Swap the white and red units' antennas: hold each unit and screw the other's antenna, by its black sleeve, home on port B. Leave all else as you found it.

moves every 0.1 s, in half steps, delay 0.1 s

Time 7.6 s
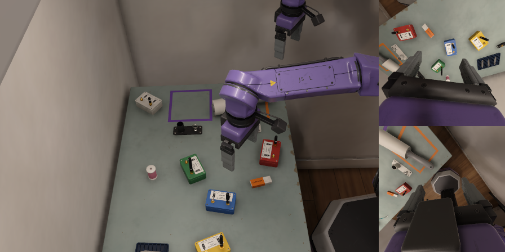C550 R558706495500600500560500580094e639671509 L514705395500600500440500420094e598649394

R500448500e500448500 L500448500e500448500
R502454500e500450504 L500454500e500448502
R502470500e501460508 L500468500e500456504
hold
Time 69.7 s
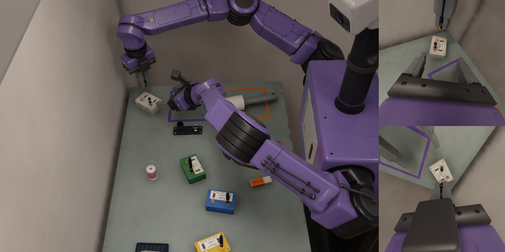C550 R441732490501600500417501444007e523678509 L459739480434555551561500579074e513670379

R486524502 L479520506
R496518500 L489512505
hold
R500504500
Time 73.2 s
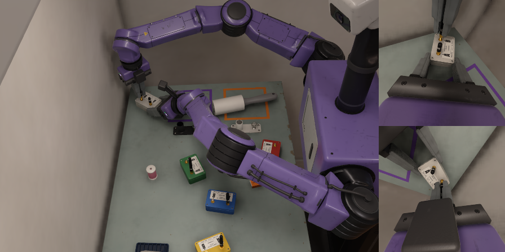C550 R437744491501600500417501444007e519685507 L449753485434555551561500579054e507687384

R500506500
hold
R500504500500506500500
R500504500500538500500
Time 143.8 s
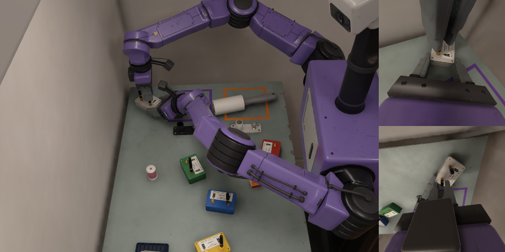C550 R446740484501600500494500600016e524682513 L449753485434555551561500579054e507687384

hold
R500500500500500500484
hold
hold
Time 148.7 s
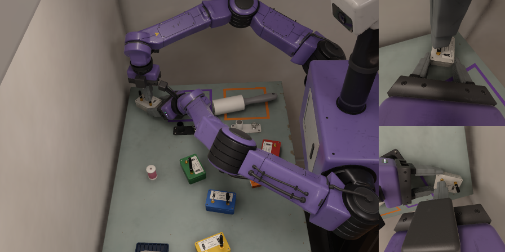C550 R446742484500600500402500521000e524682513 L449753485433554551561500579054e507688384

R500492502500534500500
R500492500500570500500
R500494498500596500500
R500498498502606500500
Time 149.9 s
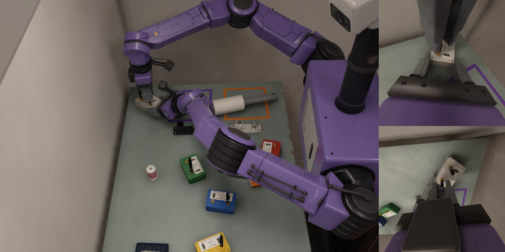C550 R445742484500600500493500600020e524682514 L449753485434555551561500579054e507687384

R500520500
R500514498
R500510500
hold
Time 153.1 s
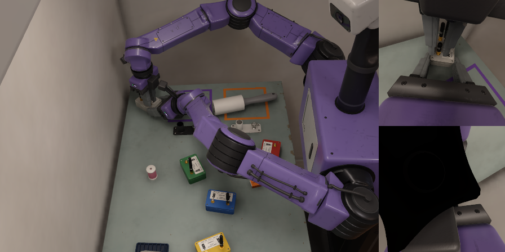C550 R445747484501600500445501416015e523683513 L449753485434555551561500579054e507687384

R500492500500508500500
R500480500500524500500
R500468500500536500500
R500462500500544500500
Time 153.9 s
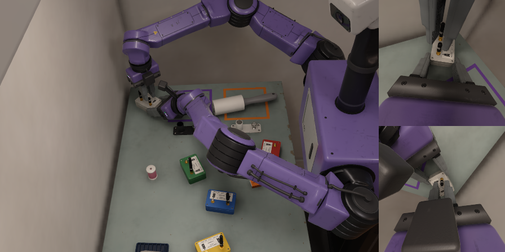C550 R446740484500600500413500451015e524680513 L449753485434555551561500579054e507687384

R500500498500622500484
R500500498502622500500
R500500498502622500500
R502500498500622500500
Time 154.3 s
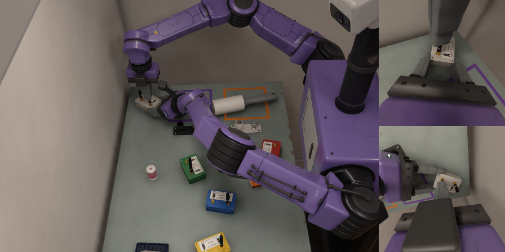C550 R445740484500600500403500522000e524681513 L449753485434555551561500579054e507687384

R502500498500622500500
R500500500500622500500
R500500498500622498500
R500500498500622500500
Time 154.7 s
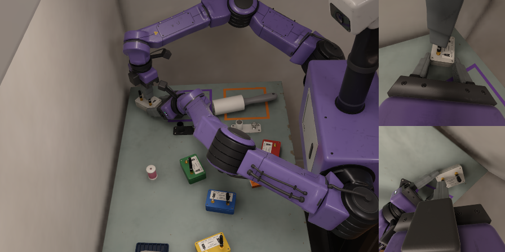C550 R446740483500600500443500582000e524681513 L449753485434555551561500579054e507687384

R500502498500600500500
R500504498500560500500
R502508500
R502510500500506500500
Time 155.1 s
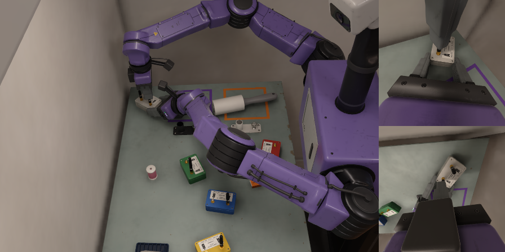C550 R445741483500600500493500600000e524682513 L449753485434555551561500579054e507687384

R500514500
R500518500
R500524500
R500528500
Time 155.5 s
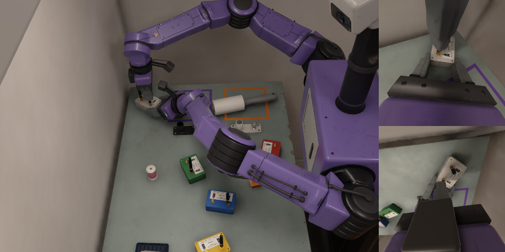C550 R446742483500600500494500600000e524682513 L449753485434555551561500579054e507687384

R500532500500490498500
R500532500500474498500
R500532502500456498500
R502532502500442498500
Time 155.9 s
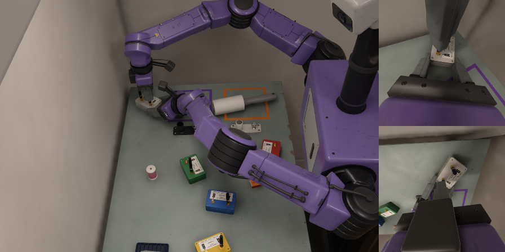C550 R446742483499600500486500599000e524682513 L449753485434554551561500579054e507688384

R502532502500432498500
R502532502500424496500
R500532502500434496500
R500532502500458496500
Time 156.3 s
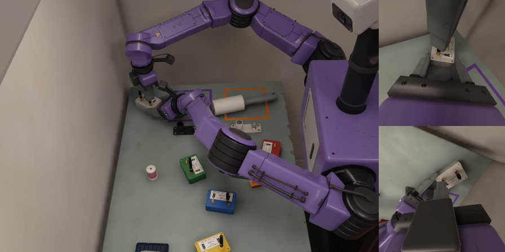C550 R446742483499600500449499586000e524682514 L449753485434554551561500579054e507688384

hold
hold
hold
R500522500
R500514500
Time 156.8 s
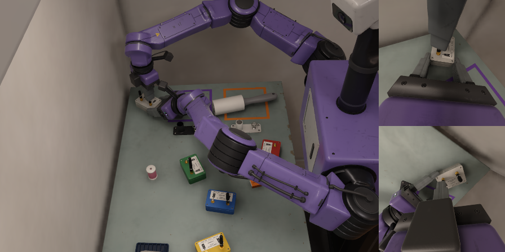C550 R446742483499600500439499579000e524682514 L449753485434554551561500579054e507688384

R498506500
R498498500
R500490500
R498480500
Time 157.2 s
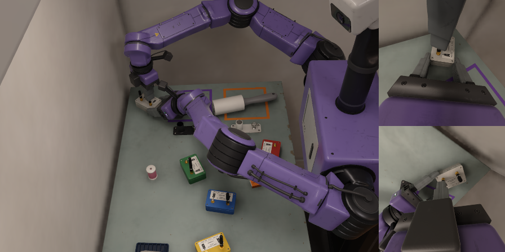C550 R446741483500600500439500579000e524682513 L449753485434555551561500579054e507687384

R496472502
R491472507
R483480514
R476488519
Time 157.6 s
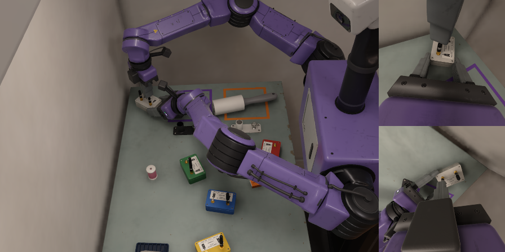C550 R445738484501600500439500579000e524680512 L449753485434555551561500579054e507687384

R472494521
R472498521
R474502519
R478506517
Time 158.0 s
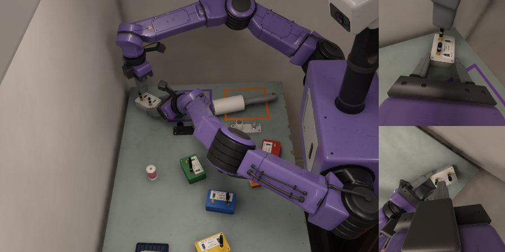C550 R441736487501600500439501579000e522681509 L449753485434555551561500579054e507687384

R485508512
R493510507
R498510502
R500510500
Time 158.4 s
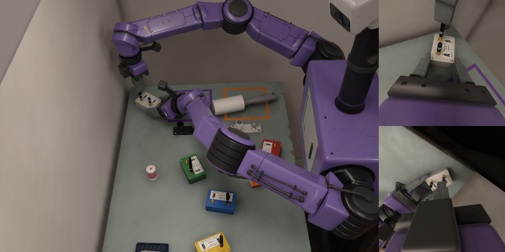C550 R438737490501600500438501579000e520683507 L449753485434555551561500579054e507687384

R500510500
R500512500
R500514500
R500520500
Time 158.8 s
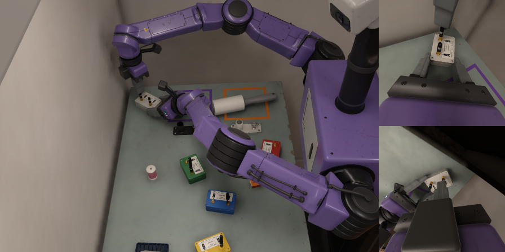C550 R438739490501600500438500579000e520683507 L449753485434555551561500579054e507687384

R500524500
R500526500500502500500
R500528500500512498500
R498528500500526498500
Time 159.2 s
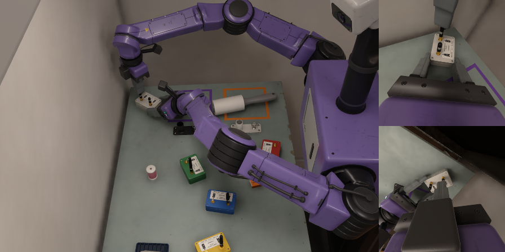C550 R438739490499600500439500579000e520683508 L449753485434555551561500579054e507687384

R498528500500538496500
R498528500500548496500
R498528500500554498500
R498528500500554498500
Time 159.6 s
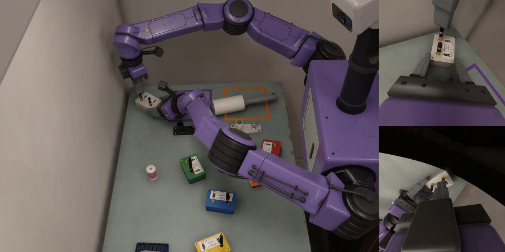C550 R438739489499600500455500589000e520684507 L449753485434555551561500579054e507688384

R498528502500540498500
hold
hold
hold
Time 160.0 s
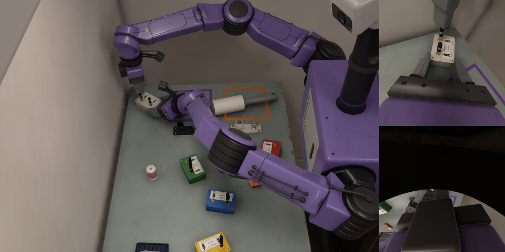C550 R437739489499600500478500598000e520684507 L449753485434555551561500579054e507687384

hold
R500520502
R500512502
R500506502
R500498500
R502490498500502498500
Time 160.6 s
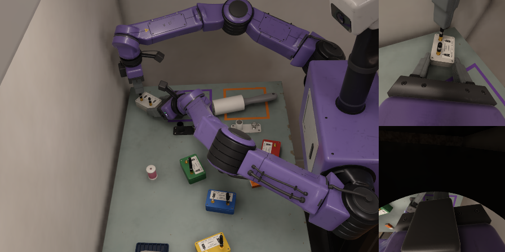C550 R438739489500600500479500598000e520684507 L449753485434555551561500579054e507687384

R508482495500506498520
R519480486500510500500
R530486479500516500500
R537498474500518500500
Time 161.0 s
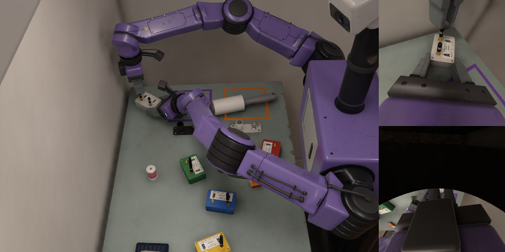C550 R439737489501600500482500598020e520682507 L449753485434555551561500579054e507687384

R537508474500520500500
R528522481500514500500
R517532488
R507538493500504498500
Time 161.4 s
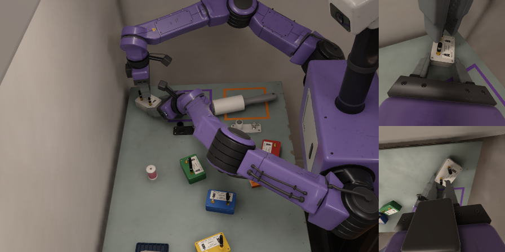C550 R445738484500600500492500600020e524681512 L449753485434555551561500579054e507687384

R502536498
R500528500
R500520500
R502512500
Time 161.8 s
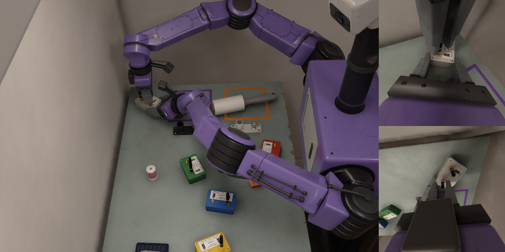C550 R445744484501600500494500600020e523683513 L449753485434555551561500579054e507687384

hold
R500502500
R500502500
R500502500500500502480
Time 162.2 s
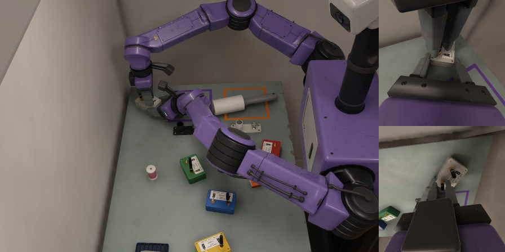C550 R445745484501600500494500600020e523684514 L449753485434555551561500579054e507687384

hold
hold
hold
R500500498500492500500
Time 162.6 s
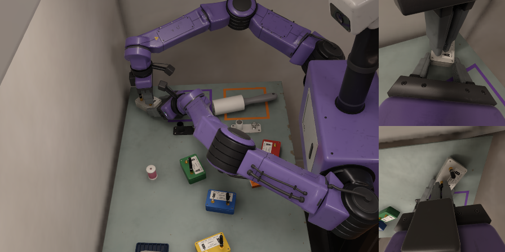C550 R445746484500600500494500600008e523684514 L449753485434555551561500579054e507687384

R500500498500454500500
R500500498500408500500
R500500498498376500500
R502500498498366500500
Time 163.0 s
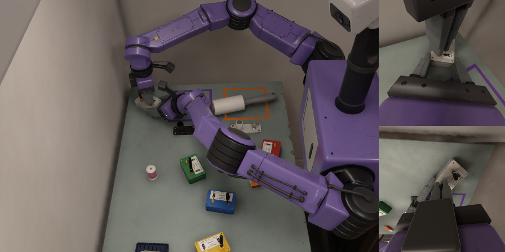C550 R445746484500600500471500596008e523684514 L449753485434555551561500579054e507687384

R502498498500364500500
R502498498500362500500
R500500498500360500500
R500500498498362500500
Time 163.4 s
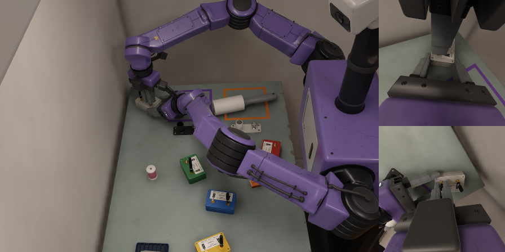C550 R445746484500600500411500545008e523683514 L449753485433555551561500579054e507687384

R500500498498362500500
R500500498498362500500
R500500498500362500500
R500500498500370500500
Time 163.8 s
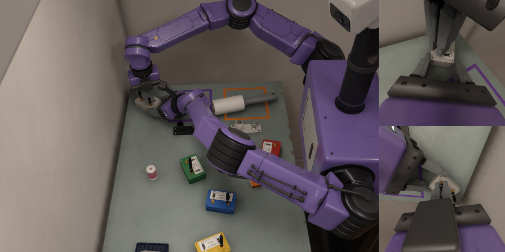C550 R445746484501600500407501463008e523683513 L449753485434555551561500579054e507687384

R500500498498408500500
R500500498498452500500
hold
hold
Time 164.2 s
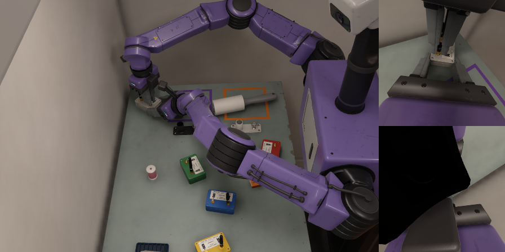C550 R445746484501600500444501417008e523682513 L449753485433555551561500579054e507687384

hold
R500500498500546500510
R502500498500594500508
R500500500500628500500
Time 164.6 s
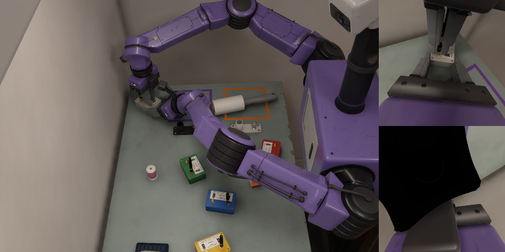C550 R445746484501600500441501419012e523682513 L449753485434555551561500579054e507687384

R500498502500636500500
R500498500500638500500
R502500500500638500500
R502500500502638500500
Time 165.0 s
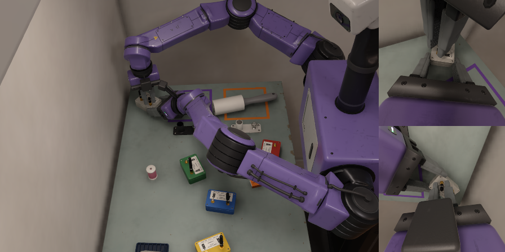C550 R445745484501600500401501485016e523683513 L449753485434555551561500579054e507687384

R500500500502638500500
R500500500502638500500
R500500500500638500500
R502500500500638500500
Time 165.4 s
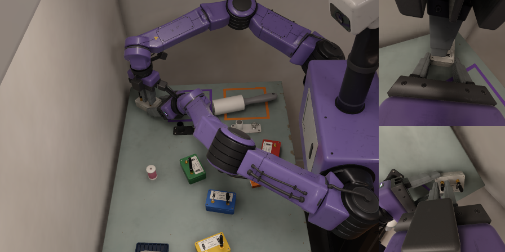C550 R445745484500600500423500563016e523683514 L449753485434555551561500579054e507687384

R502500500500630500500
R500500498500592500500
R500498500500548500500
R500498500
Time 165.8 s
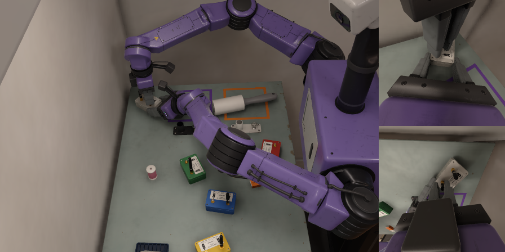C550 R446746484500600500487500599016e523684514 L449753485434555551561500579054e507687384

R500498500500502500484
hold
hold
hold
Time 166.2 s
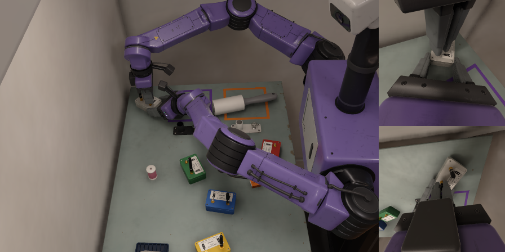C550 R445745484500600500494500600008e523684514 L449753485434555551561500579054e507687384

R500500498500492500500
R500500498500454500500
R500500498500410500500
R500500498498376500500
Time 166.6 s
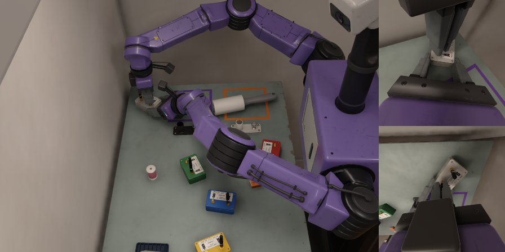C550 R445745484501600500480500598007e523684514 L449753485434555551561500579054e507687384

R500500500498364500500
R500500498498362500500
R500500498500362502500
R500500498500362502500
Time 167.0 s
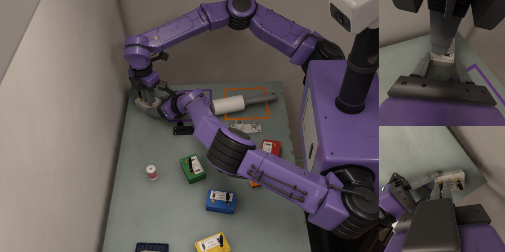C550 R445745484501600500416501553007e523683514 L449753485434555551561500579054e507687384

R502500498498362500500
R502500498498362500500
R502500498498362500500
R500500498498362500500
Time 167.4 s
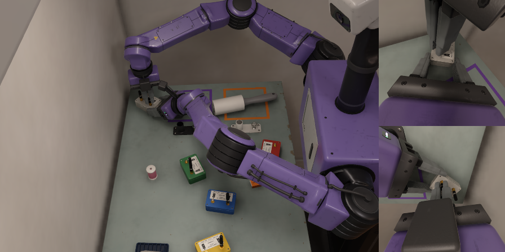C550 R445745484500600500404501473007e523683513 L449753485433555551561500579054e507687384

R500500498498370500500
R500500498498408500500
R500500498498452500500
hold
